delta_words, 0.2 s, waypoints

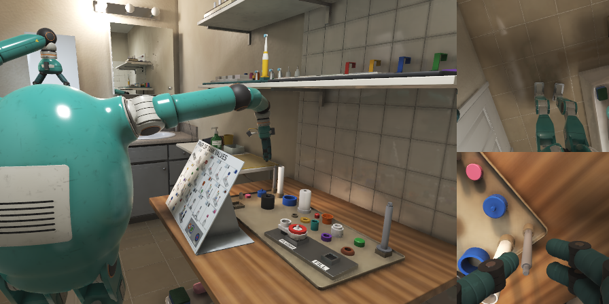R 181 293 1291, 13 99 -3, 19 1 98, 24, tips 0 -21 145, 12 20 147, -12 19 146. L -756 22 1271, 0 100 0, 99 0 17, 126, tips 0 75 145, 12 -74 147, -12 -74 147. Base. Camera 463, 0 21 98, 100 -1 0

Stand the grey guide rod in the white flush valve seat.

R right 31 near 19 cw 8 tipleft 1 open 1i500500500m500500500 L up 1 tipaway 0 B499500500
